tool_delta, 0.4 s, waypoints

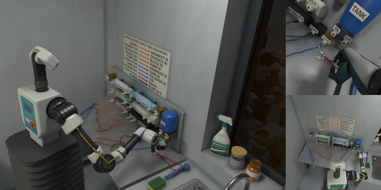R 136 1066 1357, -6 99 12, 70 -5 72, 5, tips 17 32 106, 18 62 108, 6 43 74, -10 40 66, -21 39 60. Base. Camera 1970, 2 44 90, 100 -5 0

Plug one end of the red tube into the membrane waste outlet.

R491545538502513520500i500500500m500500500r500500500l500500500 B500500500
